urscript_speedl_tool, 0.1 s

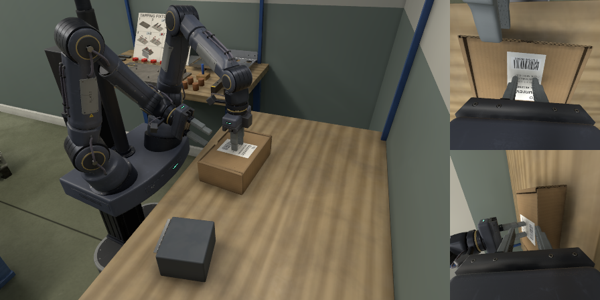R -78 512 814, 82 37 -44, -32 93 17, 42. L 26 537 804, 0 100 -1, 48 0 88, 30. Base. Camera 1471, -2 57 82, 100 3 0

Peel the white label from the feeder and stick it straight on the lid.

speedl(in_tool([0.189, -0.068, -0.035, -0.31, -0.01, 0.01]), a=5) # right
rq_move(140) # right
speedl(in_tool([0.002, -0.005, 0.000, 0.00, 0.00, 0.00]), a=5) # left
rq_move(185) # left
set_base([0.000, 0.000, 0.00])
